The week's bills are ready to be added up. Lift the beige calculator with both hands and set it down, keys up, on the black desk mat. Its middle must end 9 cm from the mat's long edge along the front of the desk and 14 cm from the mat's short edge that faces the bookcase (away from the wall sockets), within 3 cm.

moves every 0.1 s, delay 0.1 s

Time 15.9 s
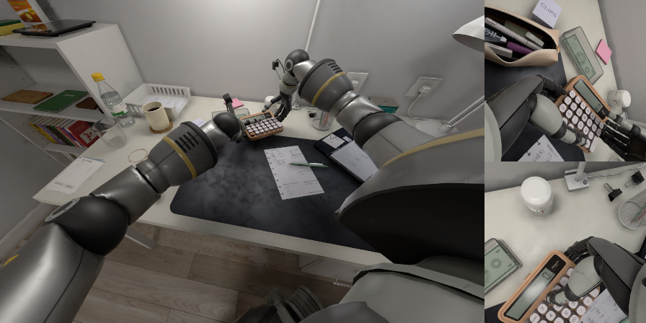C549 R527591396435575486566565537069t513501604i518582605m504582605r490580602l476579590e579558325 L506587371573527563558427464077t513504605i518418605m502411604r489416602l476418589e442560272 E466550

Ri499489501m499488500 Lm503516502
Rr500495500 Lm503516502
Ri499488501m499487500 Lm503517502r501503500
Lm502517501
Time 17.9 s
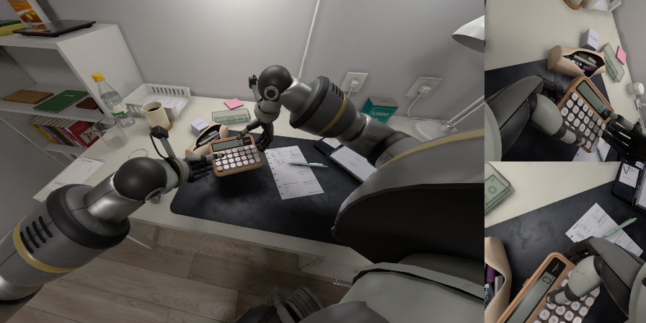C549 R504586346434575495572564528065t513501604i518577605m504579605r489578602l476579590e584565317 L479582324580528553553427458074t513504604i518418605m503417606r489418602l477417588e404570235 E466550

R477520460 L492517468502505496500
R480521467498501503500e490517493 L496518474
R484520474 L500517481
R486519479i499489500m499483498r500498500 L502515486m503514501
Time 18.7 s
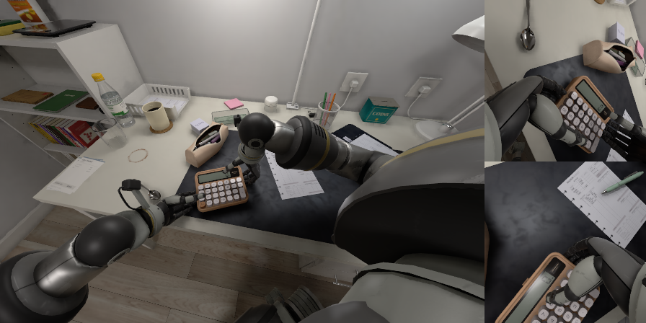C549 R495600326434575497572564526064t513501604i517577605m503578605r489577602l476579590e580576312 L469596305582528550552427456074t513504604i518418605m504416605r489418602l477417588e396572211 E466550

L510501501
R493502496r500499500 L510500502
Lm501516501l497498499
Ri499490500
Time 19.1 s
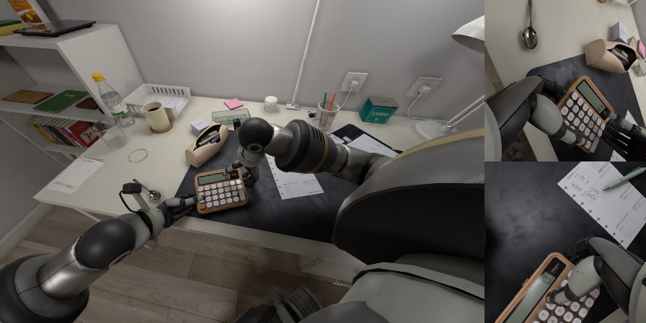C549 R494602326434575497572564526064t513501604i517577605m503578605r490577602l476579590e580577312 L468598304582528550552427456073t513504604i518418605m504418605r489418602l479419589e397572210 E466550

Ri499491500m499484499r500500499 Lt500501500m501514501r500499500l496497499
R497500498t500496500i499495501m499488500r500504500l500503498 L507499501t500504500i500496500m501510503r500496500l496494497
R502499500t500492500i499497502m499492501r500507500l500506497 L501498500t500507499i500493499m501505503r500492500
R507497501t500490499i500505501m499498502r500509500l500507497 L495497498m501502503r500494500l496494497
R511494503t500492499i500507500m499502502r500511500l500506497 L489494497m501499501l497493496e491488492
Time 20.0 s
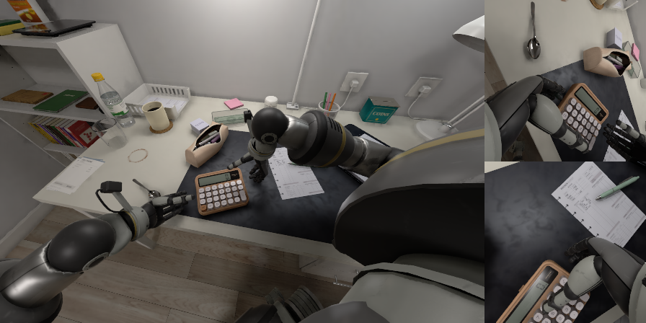C549 R501595327432574496571566525081t513490603i517586605m502582607r490591602l477588586e587571311 L463591302584525549549426454081t513511603i518411604m504417607r489409602l475413586e392566206 E466550

R512461500e510471512 L489461494
R511466499e512465512 L491465495
R507478499e509474507 L494478497
R503491500e504489503 L497491499
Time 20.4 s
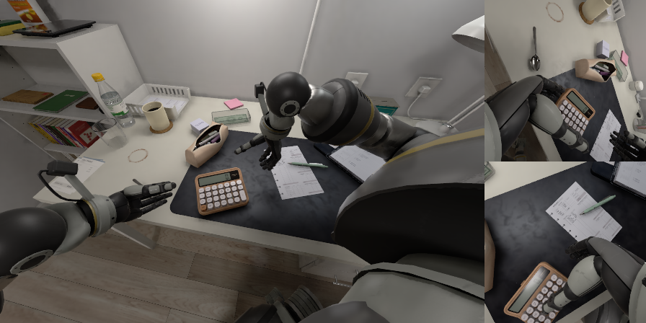C549 R506579327432574496571566525081t513490603i518589604m503589605r490590602l477588586e592559316 L458574300584524549549426454081t513511603i518411604m503411605r489410602l477414587e387556204 E466550

hold
hold
hold
hold
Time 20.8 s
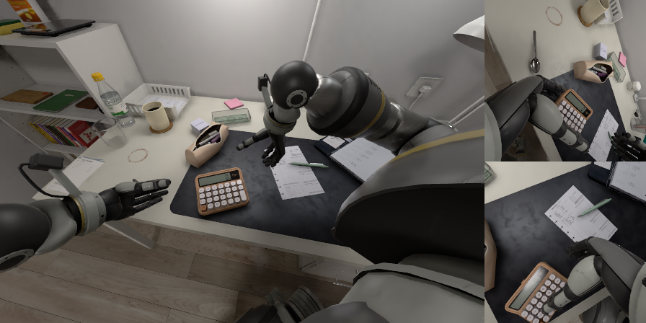C549 R507577327432574496571566525081t513489603i518589604m503589605r490590602l477588586e593556316 L458572299584525549549426454081t513511603i518411604m503411605r489410602l477414587e387555204 E466550

hold
hold
hold
hold
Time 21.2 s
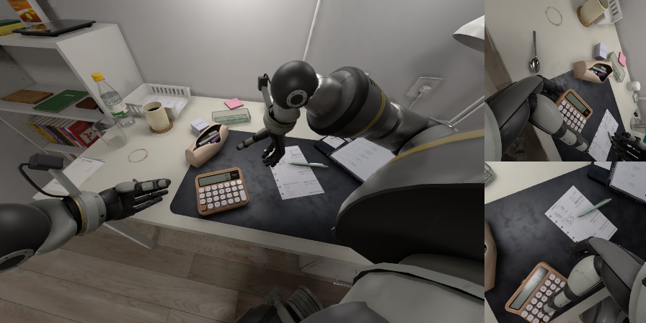C549 R507577327432574496571566525081t513489603i518589604m503589605r490590602l477588586e593556317 L458572299584524549549426454081t513511603i518411604m503411605r489410602l477414587e387555204 E466550

hold
hold
hold
hold
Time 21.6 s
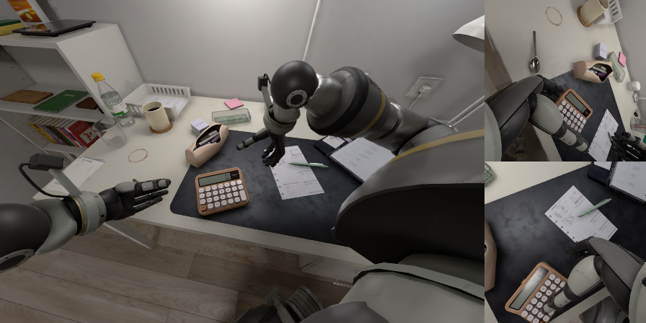C549 R507577327432574496571566525081t513489603i518589604m503589605r490590602l477588586e593556317 L458572299584524549549426454081t513511603i518411604m503411605r489410602l477414587e387555204 E466550

hold
hold
hold
hold
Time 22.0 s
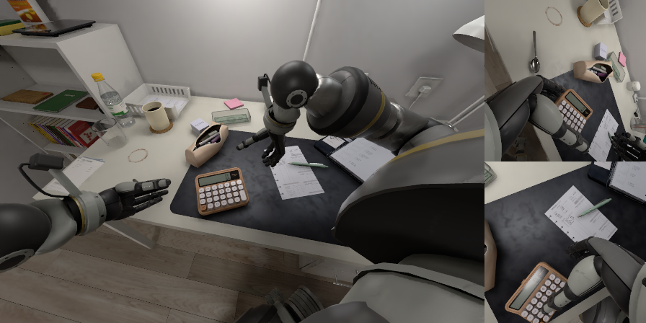C549 R507577327432574496571566525081t513489603i518589604m503589605r490590602l477588586e593556317 L458572299584524549549426454081t513511603i518411604m503411605r489410602l477414587e387555204 E466550

done
